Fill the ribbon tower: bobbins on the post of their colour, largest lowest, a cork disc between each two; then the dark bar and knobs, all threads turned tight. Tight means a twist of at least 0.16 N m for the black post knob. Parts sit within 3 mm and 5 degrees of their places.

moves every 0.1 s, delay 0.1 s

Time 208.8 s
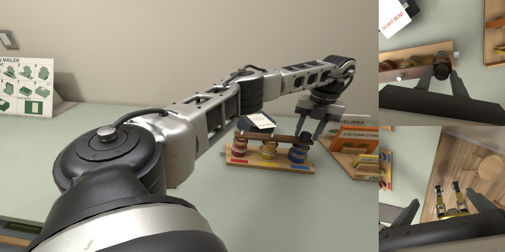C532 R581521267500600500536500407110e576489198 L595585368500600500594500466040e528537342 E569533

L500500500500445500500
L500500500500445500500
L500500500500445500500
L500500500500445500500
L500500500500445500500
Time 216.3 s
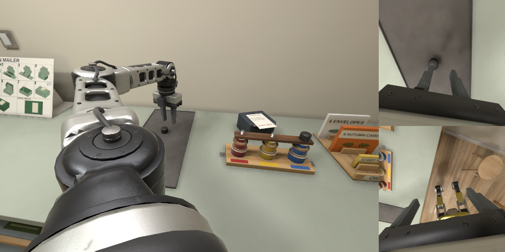C532 R581521267500600500536500407110e576489198 L474601415500600500588500453038e446536349 E569533

hold
L500500500500500500500
hold
hold
L500511498
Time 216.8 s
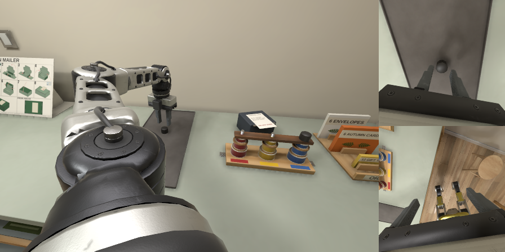C532 R581521267500600500536500407110e576489198 L472602416500600500589500455038e446536349 E569533

L500522497
L500522499
L500515500
L500507500
hold
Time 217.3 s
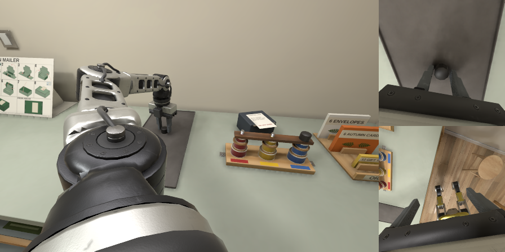C532 R581521267500600500536500407110e576489198 L472611415500600500589500455038e447536350 E569533

hold
L500500500500500500485
hold
hold
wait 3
L501485499500500500490
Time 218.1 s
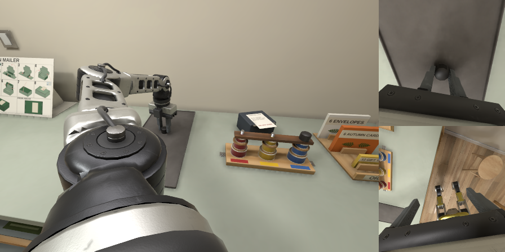C532 R581521267500600500536500407110e576489198 L472611415500600500589500455031e447536350 E569533

L505471499500499500500
L517467496500496500500
L532470492500493500500
L542473490500490500500
L546477488499489500500
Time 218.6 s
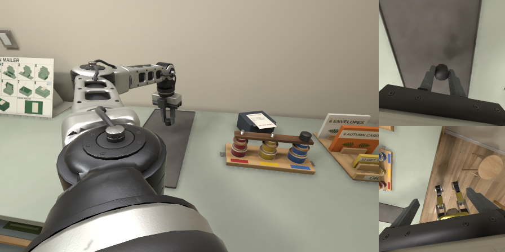C532 R581521267500600500536500407110e576489198 L482596413500600501592500462031e447535350 E569533

L548480486499490500500
L548481485500490500500
L548481484500490500500
L548482483500490500500
L547485482500491500500
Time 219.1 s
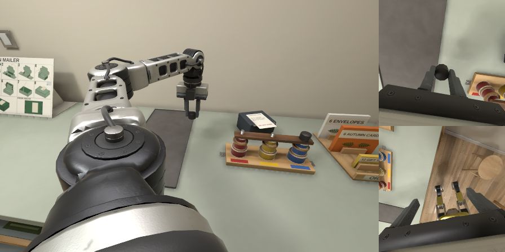C532 R581521267500600500536500407110e576489198 L508585404500600500598500480031e458536355 E569533

L547487480500491500500
L546488477500492500500e526498506
Re500498499 L546490475500492500500e527496505
L546494474499491499500e529497504
L546496474500490499500e530498503
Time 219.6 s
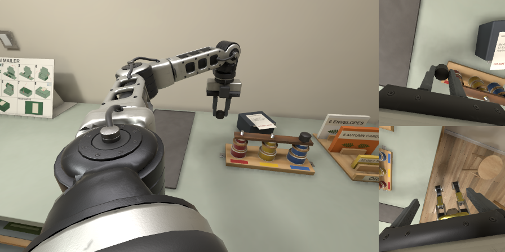C532 R581522266500600500536500407110e576489198 L534579392500600500600500497031e473535358 E569533

L546498474500488500500
L546499474500486500500
L546502474500484500500
L544504476500483500500
L540505479500483499500
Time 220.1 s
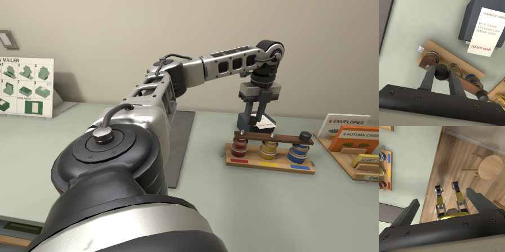C532 R581521267500600500536500407110e575489198 L559578377499600500597501522031e493535358 E569533

L533505483500485499500
L518503490500491500500
L506501497
L500500500
hold
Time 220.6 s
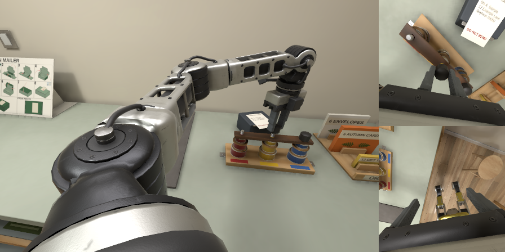C532 R581521267500600500536500407110e575489198 L570580371500600500592500539031e501535356 E569533

hold
L500504500
L500508500
L500510500
L500509500
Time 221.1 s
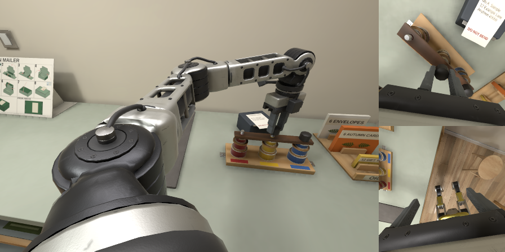C532 R581521267500600500536500407110e575489198 L570583371500600500592500539031e500536356 E569533

L500506500
hold
hold
L500501500500522500500
L500501500500544500500
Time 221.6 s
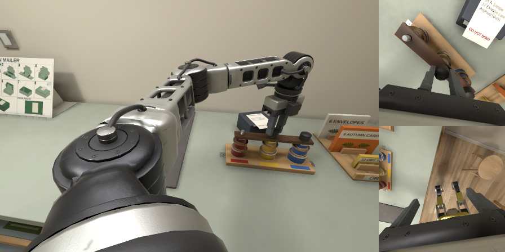C532 R581521267500600500536500407110e576489198 L570584372500600500596500527031e500536356 E569533

L500501500500552500500
L500501500499552500500
L500501500499552500500
L500501500500553500500
L500501500500553500500e499497501
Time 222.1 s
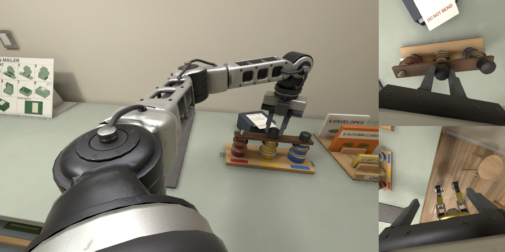C532 R581521267500600500536500407110e575489198 L570584372500600500576500435031e500537356 E569533

L500501500500552500500
L500501500500552500500
L500501500500553500500
L500501500500553500500
L500501500500552500500
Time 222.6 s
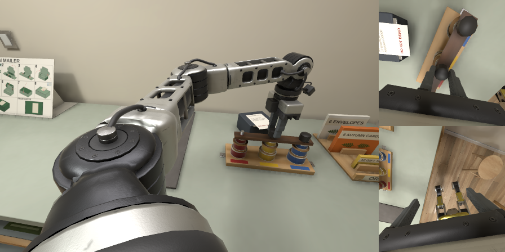C532 R581522267500600500536500407110e576489198 L570585371500600500487500401031e500537356 E569533

L500501500500552500500
L500501500500553500500
L500501500500553500500
L500501501500552500500
L500501501500552500500
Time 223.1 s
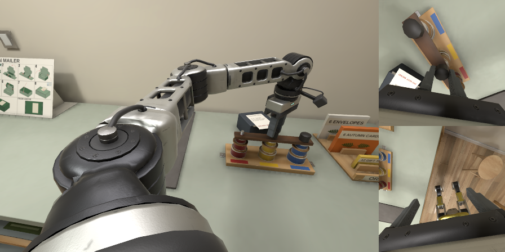C532 R581522267500600500536500407110e576489198 L570585371500600500410500456031e500537356 E569533

L500501501500552500500
Re499500500 L500501501500552500500e501496500
L500501501500553500500
L500501501500553500500
L500501501500552500500
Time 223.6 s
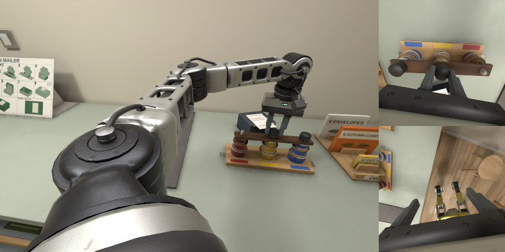C532 R581522267500600500536500407110e575489198 L570584371500600500414500551031e500536356 E569533

L501501501500552500500
L501501501500549500500
L501501501500531500500
hold
hold
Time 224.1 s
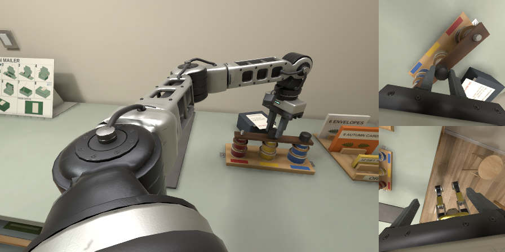C532 R581522267500600500536500407110e575489198 L570585371500600500464500593031e500536356 E569533

L501501500501500500500
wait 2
L501501501500499500510
L501501501500495500509
L501501500501476500500
L500499499501456500500
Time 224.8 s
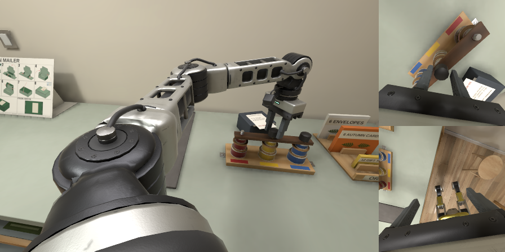C532 R581522267500600500536500407110e575489198 L570585372500600500457500590040e500536356 E569533

L500499500500447500500
L500500500500445500500
L500500500500445500500e500498501
Re502503501 L500500500500445500500
L500500500500444500500
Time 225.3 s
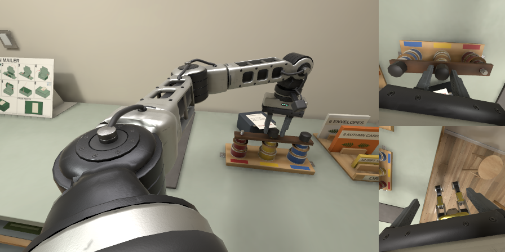C532 R581522267500600500536500407110e576489198 L570585371500600500401500513040e500536356 E569533

L500500500500444500500
L500499500500445500500
L500500500500445500500e500498501
L500500500500445500500
L500500500501445500500
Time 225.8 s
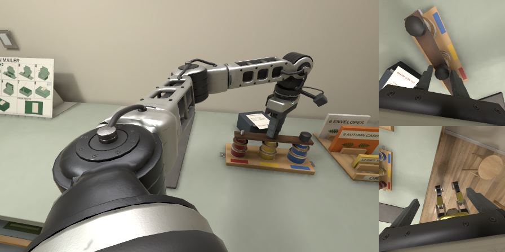C532 R581522267500600500536500407110e576489198 L570585371500600500439500421040e500536356 E569533

L500500500501445500500
L500500500500445500500
L500500500500444500500
L500500500500444500500
L500500499500445500500
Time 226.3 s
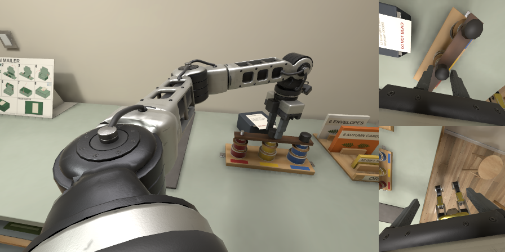C532 R581522267500600500536500407110e576489198 L570585372499600500538500407040e500537356 E569533

L500500500500445500500e498498501
L500500500501445500500
L500499500501445500500
L500500500500445500500
L500500500500444500500
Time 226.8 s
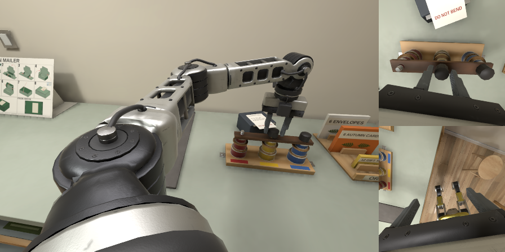C532 R581522267500600500536500407110e576489198 L570584371500600500599500485040e500537356 E569533

L500500500500444500500
L500500500500445500500
L500500500500445500500e499498501
L500500500500445500500
L500499500500445500500
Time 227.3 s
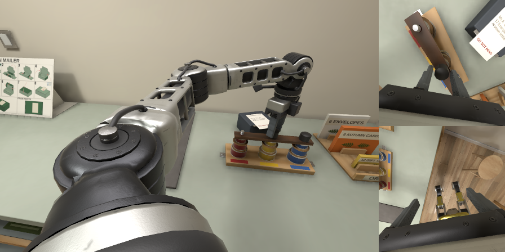C532 R581522267500600500536500407110e576489198 L570584371500600500562500578040e500537356 E569533

L500500500500448500483
L500501500500468500500
L500501500500493500500
L500501500500522500500
L500501500500544500500
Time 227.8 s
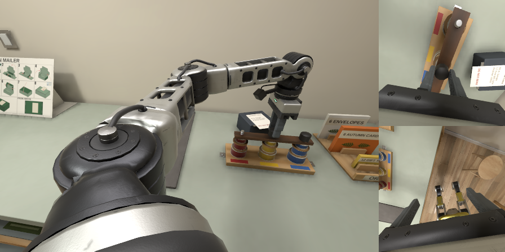C532 R581522267500600500536500407110e576489198 L570584371500600500514500599031e500537356 E569533

L500501500500553500500
L500501500500555500500
L500501500500556500500
L500501500500556500500e499497501
L500501500500555500500
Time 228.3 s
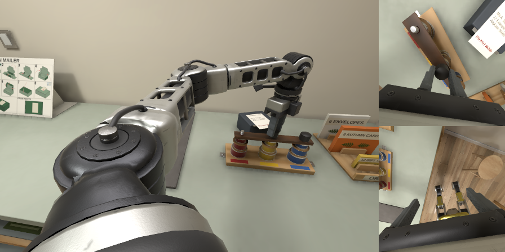C532 R581522267500600500536500407110e576489198 L570584371500600500591500542031e500537356 E569533

L500501500500555500500
L500501500500556500500
L500501500500556500500
L500501500500555500500
L500501500500555500500
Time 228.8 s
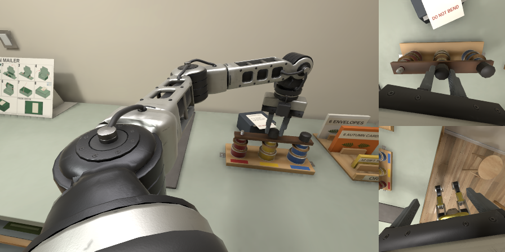C532 R581522267500600500536500407110e576489198 L570585371500600500582500442031e500537356 E569533

L500501500500555500500
L500501500500555500500
L500501500500556500500
Re499500500 L500501500500556500500e501497500
L500501500500555501500
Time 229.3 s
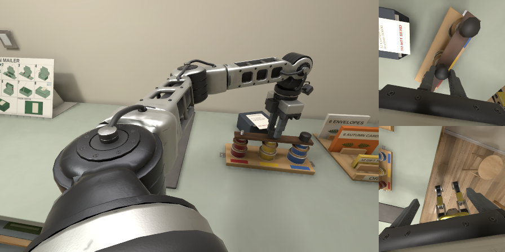C532 R581522267500600500536500407110e576489198 L570585371500600500491500400031e500536356 E569533

L500500500500555501500
L500500500500555500500
L500500500500555500500
L500500500500556500500
L500500500500556500500
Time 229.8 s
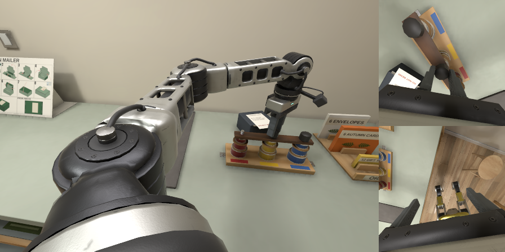C532 R581521267500600500536500407110e576489198 L570584371500600500410500457031e500536356 E569533

L500500500500555500500
L500500500500555500500
L500500500500555501500
L500500500500555501500e501497500
L500500500500556500500
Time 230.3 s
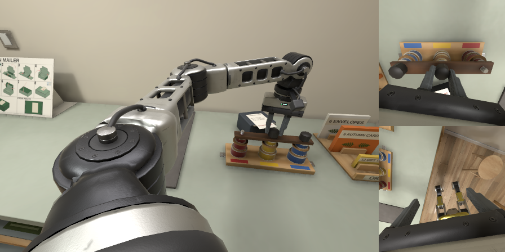C532 R581522267500600500536500407110e576489198 L570585371500600500417500556031e500536356 E569533

L500500500500552500500
L500500500500532501500
L500500500500511500500
L500500500500502500500
hold
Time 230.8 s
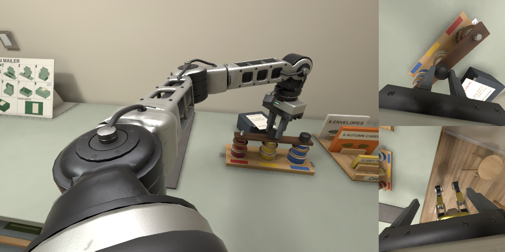C532 R581522267500600500536500407110e576489198 L570585371500600500464500593031e500537356 E569533

hold
L500500500500500500510
L500500500500496500508
L500500500500476500500
L500500500500456500500
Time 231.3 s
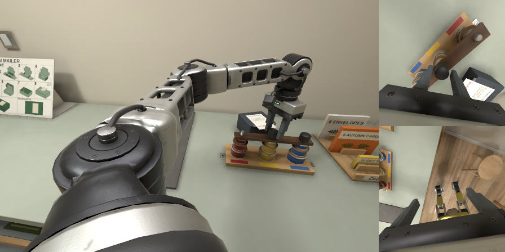C532 R581522267500600500536500407110e576489198 L570585371500600500450500587039e500537356 E569533

L500500500500447500500
L500500500500445500500
L500500500500445500500
Re499500500 L500500500500445500500e500497500
L500500500500444500500
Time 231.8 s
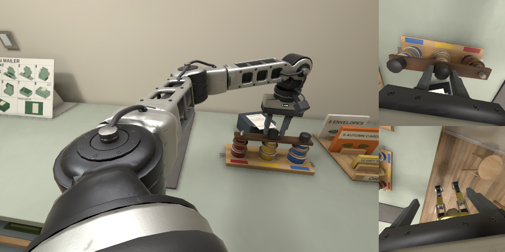C532 R581522266500600500536500407110e576489198 L570585371500600500400500503039e500537356 E569533

L500500500500444500500
L500500500500445500500
L500500500500445500500
L500500500500445500500
L500500500500445500500
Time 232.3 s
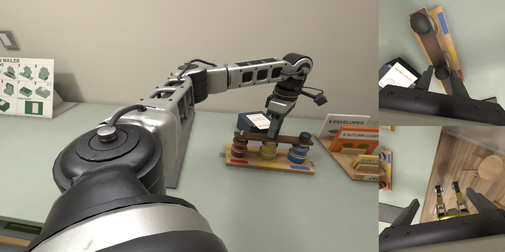C532 R581522267500600500536500407110e576489198 L570585371500600500447500415039e500537356 E569533

L500500500500445500500
L500500500500445500500
L500500500500445500500e499498501
L500500500501444500500
L500500500501444500500
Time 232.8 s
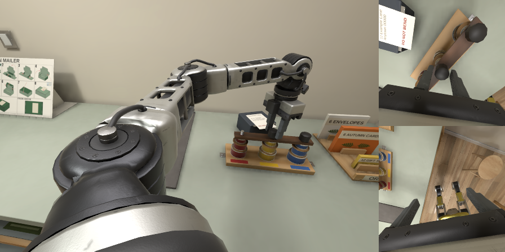C532 R581522267500600500536500407110e576489198 L570585371500600500547500412039e500537356 E569533

L500500500500445500500
L500500500500445500500
L500500500500445500500
L500500500500445500500
Re499500500 L500500500500445500500e500497500
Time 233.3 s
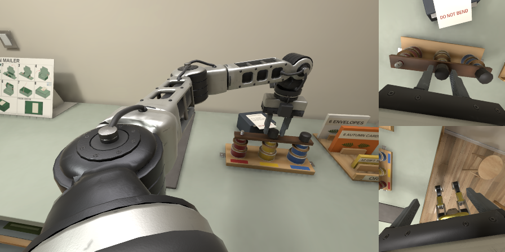C532 R581522267500600500536500407110e576489198 L570585372500600500600500496039e500537356 E569533

L500500500500445500500
L500499500500444500500
L500500500500444500500
L500501500500445500500
L500500500500445500500
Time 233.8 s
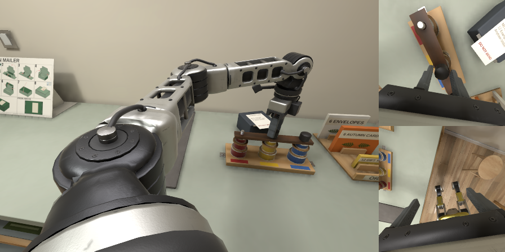C532 R581522267500600500536500407110e575489198 L570585371500600500554500584039e500537356 E569533

L500500500500449500483
L500500500500468500500
L501501500500493500500
L501501500500522500500
L500501500500544500500
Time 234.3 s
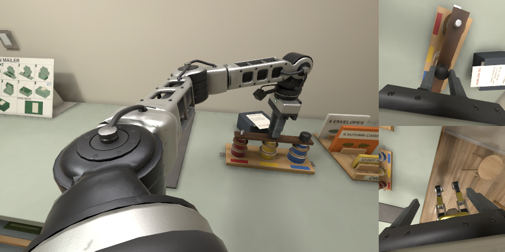C532 R581522267500600500536500407110e576489198 L570585371500600500522500598031e500537356 E569533

L500501500500554500500
L500501500500555500500e499497501
L500501500500555500500
L500501500500555500500
L500501500500556500500
